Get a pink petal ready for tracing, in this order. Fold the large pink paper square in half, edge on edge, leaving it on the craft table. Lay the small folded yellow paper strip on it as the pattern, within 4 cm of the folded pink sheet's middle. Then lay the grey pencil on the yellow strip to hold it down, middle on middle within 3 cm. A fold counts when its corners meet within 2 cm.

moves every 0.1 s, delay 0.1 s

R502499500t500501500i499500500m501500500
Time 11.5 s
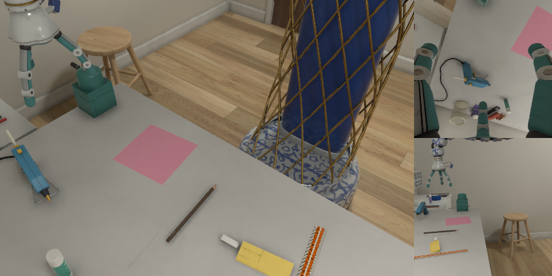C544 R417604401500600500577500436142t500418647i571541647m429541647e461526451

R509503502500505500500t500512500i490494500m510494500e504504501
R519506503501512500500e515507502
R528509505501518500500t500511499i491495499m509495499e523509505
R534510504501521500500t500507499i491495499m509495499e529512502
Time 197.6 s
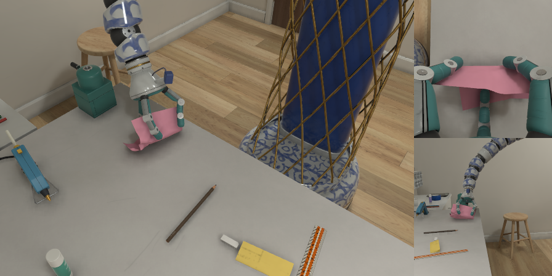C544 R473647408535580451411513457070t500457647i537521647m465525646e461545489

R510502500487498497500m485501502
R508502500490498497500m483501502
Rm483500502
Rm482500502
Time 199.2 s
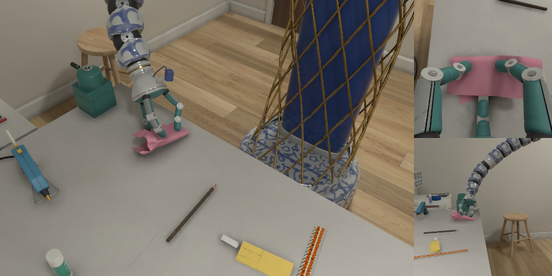C544 R474650409539570440412509453037t500471647i526515646m482511645e463556498

hold
Rt500501500
R501501501
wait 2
R501500500t500499500m492503502
R501499500t500498501i501500501m490504503
R501499501498499499500t500497501i501501501
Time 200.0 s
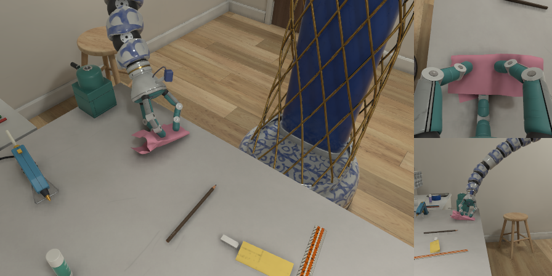C544 R474650409539570440412509453034t500473646i525514646m484510644e463556498

R501499501498499498500m489505503
Rt500499500m488505502
R501500501m487506503
Rm486506503
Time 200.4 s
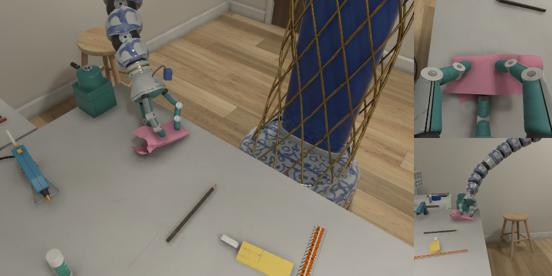C544 R474649409540569440412510453039t500470647i526515647m481512645e463557499

Rm486506503
Rm485506503
R500502501500500499500m484507502
R500501500502500497500m483507502
R499501499505500495500m483507502
R498501498507500493500m482507503
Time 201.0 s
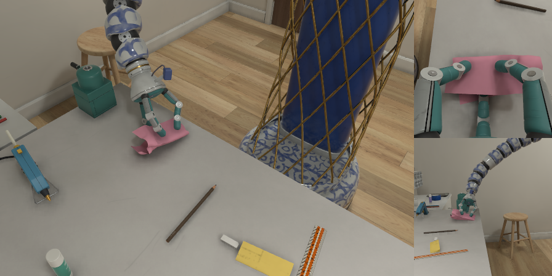C544 R474649409541569441413511453041t500470647i526515647m478514646e463557499

R497502498508500493500m482506503
R498502498508500492500m482506503
R499502498508500492500m482507503
R498502497508500492500m481506503
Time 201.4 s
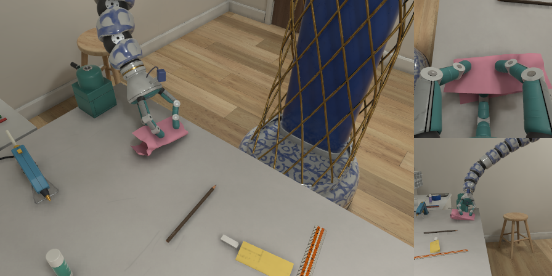C544 R473649408547571447414522454042t500470647i526515647m477514646e462557494

R499503498509500492500m481507502
R499503498509500492500
R500503499509500492500m480508502
R500504500508500491500
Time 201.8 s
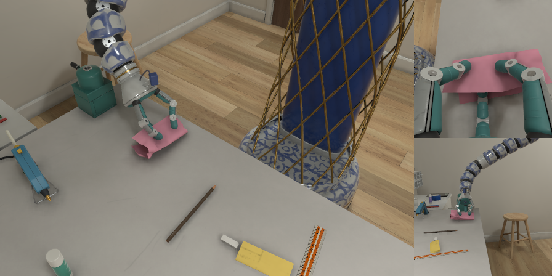C544 R472648407552572454416533457042t500470647i526515647m475513646e463558487

R500504499508500492500
R501503500
Rm481509503
Rm480509503
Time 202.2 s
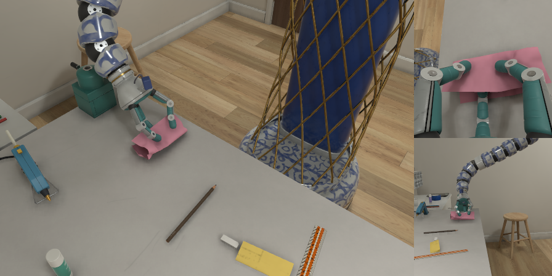C544 R472648407557572460419543460043t500470647i526515647m475513646e465563480

Rm481510503
R503503502
Rm481511503
R503505502500500500500t500511500i490494500m503499503
R503506503500500504500t500502499i498499499m499502500
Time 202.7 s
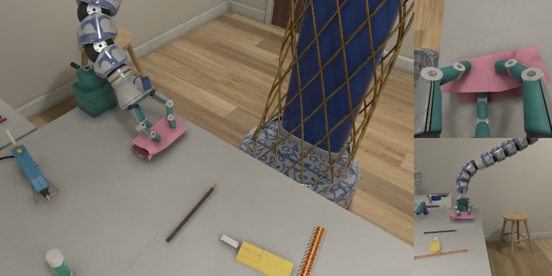C544 R472648407557572460419543460043t500470647i526515647m474513646e465563480

R504507504500500507500t500502499i497498499m501501500e505496507
R504506503499500510500t500502500i497498499m501501500e505490511
R503505503499500512500t500504500e505488512
R502504502499500510500
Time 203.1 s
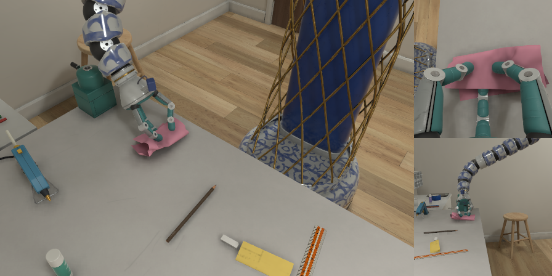C544 R472650408550578461415535461027t500477647i520511646m485509644e466559483

hold
R502501500m496502502
Rt500501500i499500500
R501501500
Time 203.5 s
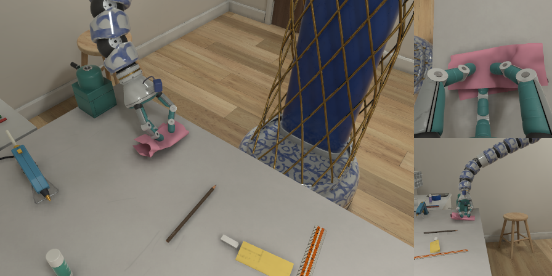C544 R472651408545580461413530461023t500479646i518510646m486508644e466556484

R501499500500500500500
Rt500501500
Ri499499500
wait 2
R501500500500500501500t500501500m497501501
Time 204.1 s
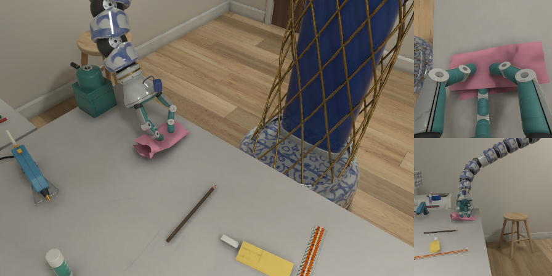C544 R472651408545580461413530461023t500480646i517510646m485509645e466556484

R502500499502499503500
R503501499505499505500t500501500
R503501498509499505500t500499500i501501500
R504500497512499505500m497502502
